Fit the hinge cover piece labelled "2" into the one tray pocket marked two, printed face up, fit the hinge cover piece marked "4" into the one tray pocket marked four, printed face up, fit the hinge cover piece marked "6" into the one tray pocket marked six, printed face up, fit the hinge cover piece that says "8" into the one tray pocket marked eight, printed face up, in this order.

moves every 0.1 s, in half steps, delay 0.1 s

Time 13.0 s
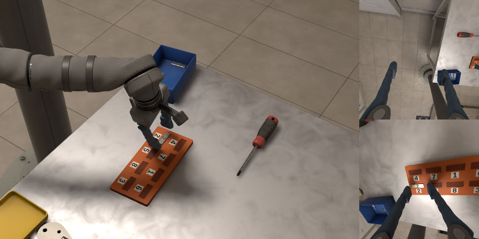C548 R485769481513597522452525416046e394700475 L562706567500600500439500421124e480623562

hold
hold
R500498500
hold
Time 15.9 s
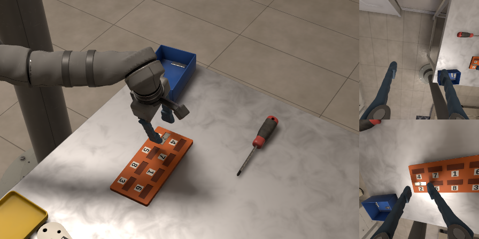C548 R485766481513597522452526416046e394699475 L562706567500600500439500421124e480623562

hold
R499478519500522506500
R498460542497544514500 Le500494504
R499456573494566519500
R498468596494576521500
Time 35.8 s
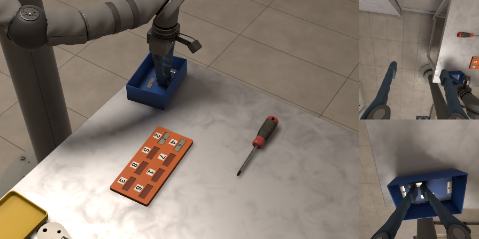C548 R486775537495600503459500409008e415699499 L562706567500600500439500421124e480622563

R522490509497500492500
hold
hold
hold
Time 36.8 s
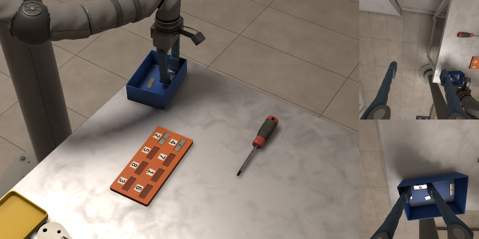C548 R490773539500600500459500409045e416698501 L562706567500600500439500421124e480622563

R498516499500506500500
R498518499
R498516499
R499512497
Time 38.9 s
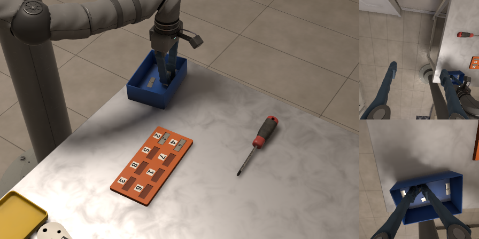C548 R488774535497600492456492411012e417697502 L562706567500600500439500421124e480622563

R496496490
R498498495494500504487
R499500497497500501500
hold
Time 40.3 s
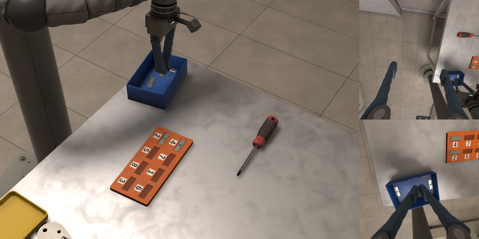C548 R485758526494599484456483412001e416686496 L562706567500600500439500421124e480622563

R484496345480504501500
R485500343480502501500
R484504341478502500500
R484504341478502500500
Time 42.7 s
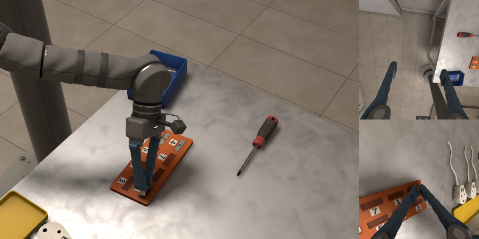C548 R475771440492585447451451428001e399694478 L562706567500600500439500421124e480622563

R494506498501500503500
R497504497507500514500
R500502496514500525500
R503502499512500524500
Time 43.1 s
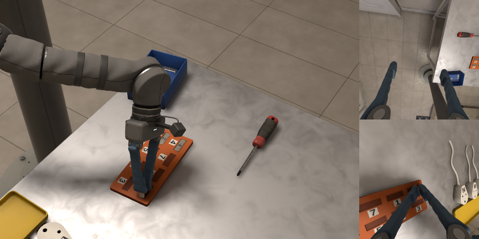C548 R474772440491585448452450428001e400695479 L561706567500600500439500421124e480622563

R502502501509500516510
R500502500501500507507
hold
R500502500500500500500
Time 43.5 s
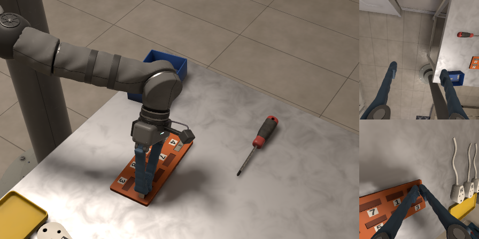C548 R474772439481586453457450425001e407696487 L561706567500600500439500421124e480622563

hold
hold
R502498501500500500505
R504496506
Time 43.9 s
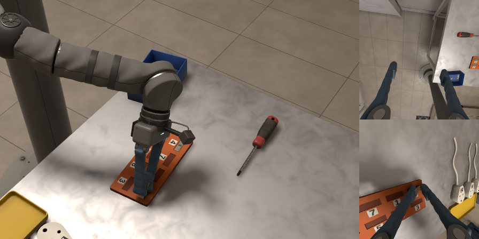C548 R474773440481586453457450425013e407696487 L562706567500600500439500421124e480622563

R506496511500500500512
R509494516
R511496522
R511496522
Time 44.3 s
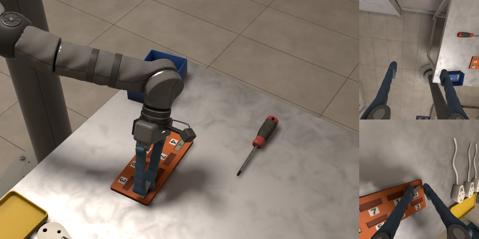C548 R475772441481586453457450425025e408695487 L562706567500600500439500421124e480622563

R512496520
R509490516
R507482509500500500521
R507462499
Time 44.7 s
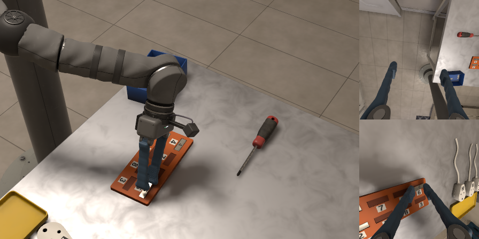C548 R477771444481586453457450425025e409695489 L562706567500600500439500421124e480622563

R509448488
R508454486
hold
hold
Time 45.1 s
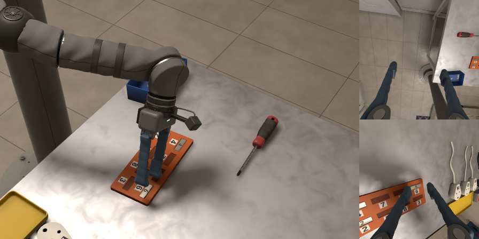C548 R478765443482586453457450425046e409692488 L562706567500600500439500421124e480622563

R501496498
hold
hold
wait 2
R502482527507488505500
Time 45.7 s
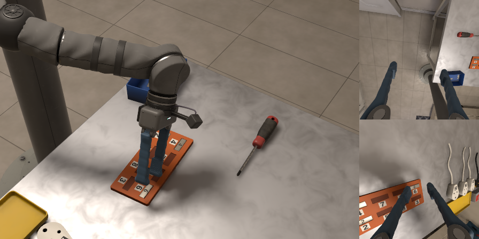C548 R478763442481586453457450425046e410691489 L562706567500600500439500421124e480622563

R504468553513474510500
R506466582520462514500e481474471
R506476597522456515500
R506486608524454516500
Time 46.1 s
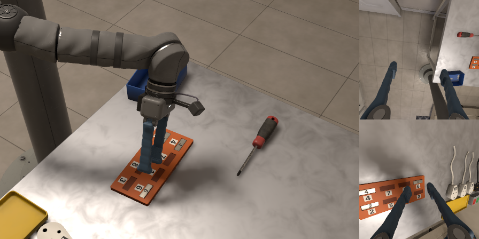C548 R479760450484589457470454417046e408690486 L562706567500600500439500421124e480622563

R507496613524454516500
R506500614524452516500
R507502617525452514500
R507502617523452513500
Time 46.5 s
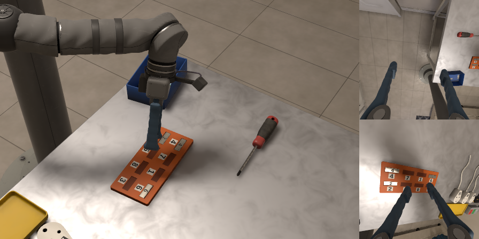C548 R481759467486592464495463407046e407688484 L562706567500600500439500421124e480622563

R508504615523452512500
R508504615522452511500
R508504615522452509500
R508502615522452509500
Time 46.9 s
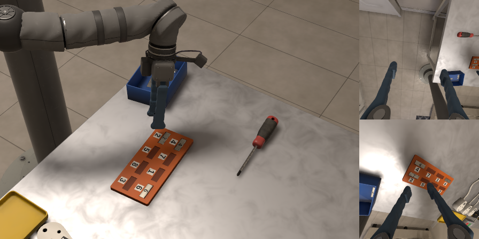C548 R482759485489595472521474406046e408690485 L562706567500600500439500421124e480622563

R508502615521450506500
R508502615521450506500
R508502615520450504500
R509502613520450504500
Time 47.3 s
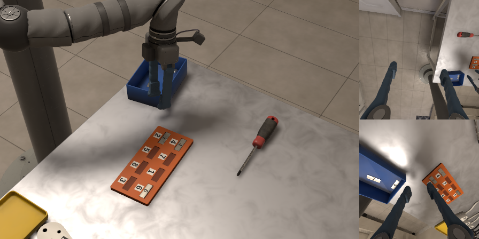C548 R484760502492598480546486413046e409692488 L562706567500600500439500421124e480622563

R509502613518450503500
R508502615519448501500
R508504615519448501500
R508502615518448499500
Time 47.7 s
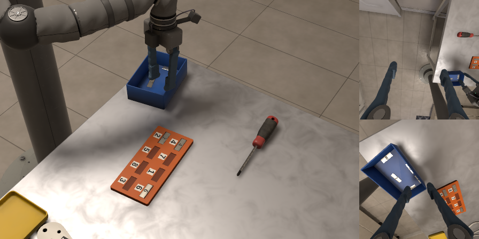C548 R485760520495599488568494427046e412694492 L562706567500600500439500421124e480622563

R508502615518450499500
R509502611517450496500
R508502604517454496500
R506502576512466496500
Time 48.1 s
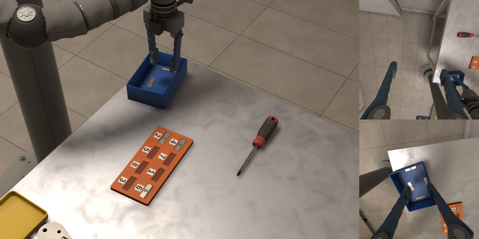C548 R487760537499600496585499448046e415698498 L562706567500600500439500421124e480622563

R504500545
R501500518503492499500
hold
hold
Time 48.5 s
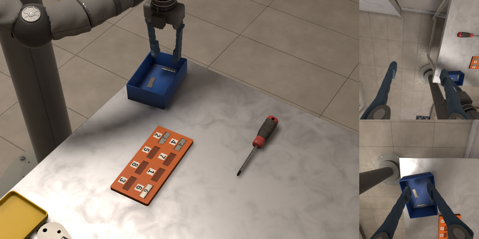C548 R488760545500600500591500458046e416700502 L562706567500600500439500421124e480622563

hold
R500530506500500500490
R500558511
R499576514500498500500
R499572514
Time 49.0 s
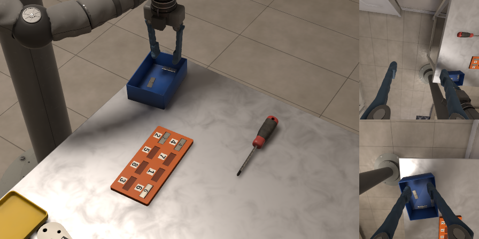C548 R488765546500600500591500458046e416704504 L562706567500600500439500421124e480622563

R500550511
hold
hold
R500504500
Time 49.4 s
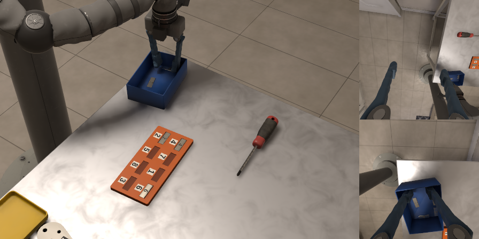C548 R488773547500600500591500459036e415708506 L562706567500600500439500421124e480622563

hold
hold
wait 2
R490502504492498503478
R480504507487498506500
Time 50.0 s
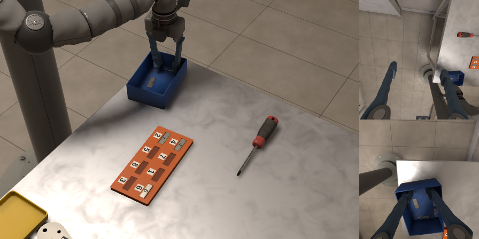C548 R488773547500600500591500459036e415708506 L562706567500600500439500421124e480622563

R481508510487498506500
R487514506
R495516502
R497516501
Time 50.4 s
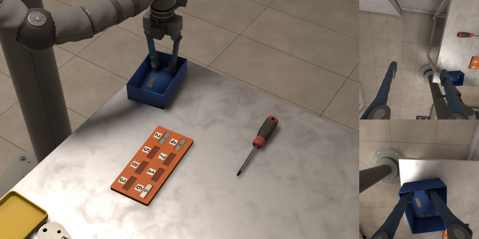C548 R485774548498600494592500460020e416707507 L562706567500600500439500421124e480622563

R499512497
R500508494
R501504487
R500504483
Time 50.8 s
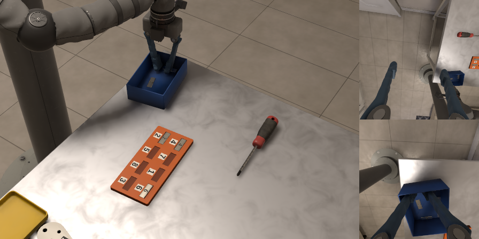C548 R485776548497600494592500460014e416708508 L562706567500600500439500421124e480622563

R500504483
R500502485
R500496489
R501488492500500500532
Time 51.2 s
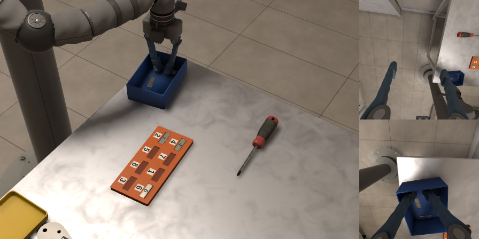C548 R485776547498600494592500460014e416708507 L562706567500600500439500421124e480622563

R501482498505500498500
R500478500513500494500
R499482502
hold
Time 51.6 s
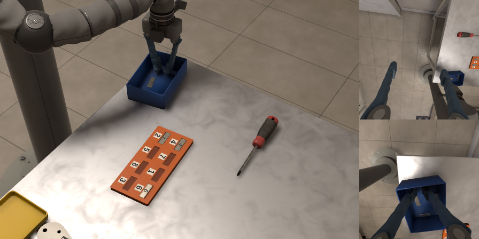C548 R485774546499600496592500460014e415707505 L562706567500600500439500421124e480622563

hold
hold
R500500500
hold
hold
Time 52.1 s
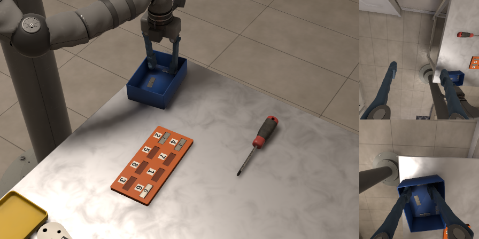C548 R485772546500600500592500460046e414708503 L562706567500600500439500421124e480622563

hold
R513500501
R523500503
R523500503
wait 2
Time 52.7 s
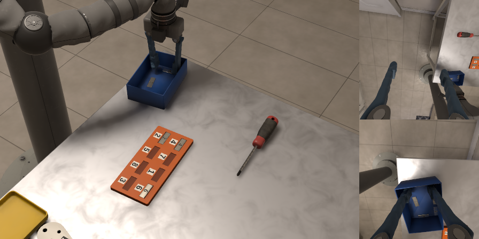C548 R487773546500600500592500460046e415707505 L562706567500600500439500421124e480622563

hold
hold
R502502501500500500490
R503506503
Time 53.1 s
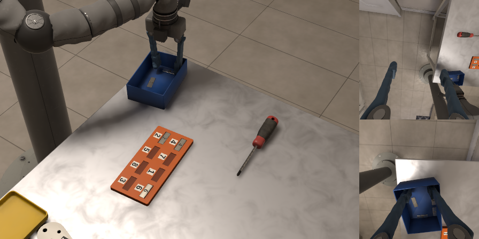C548 R488772546500600500592500460046e415707505 L562706567500600500439500421124e480622563

R503512503
R501518503
R500518500
R500516500
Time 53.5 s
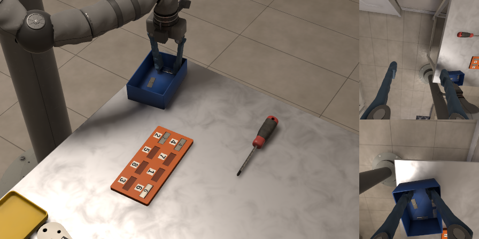C548 R488774546500600500592500460036e415708506 L562706567500600500439500421124e480622563

R503512499
R505508498
R505506498
R505506498
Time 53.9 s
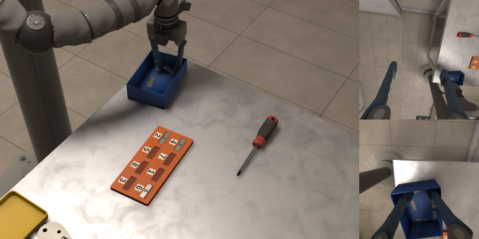C548 R489776546500600500592500460035e415709507 L561706567500600500439500421124e480622563

hold
R503506499502500501490
hold
R500506500
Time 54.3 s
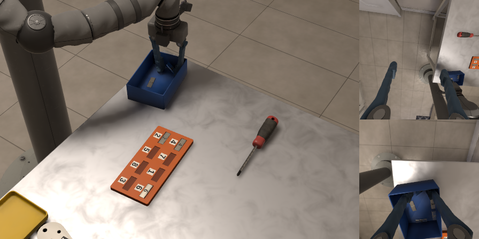C548 R490776546500600500592500460036e415709507 L562706567500600500439500421124e480622563

R500506500500500500500
hold
hold
hold
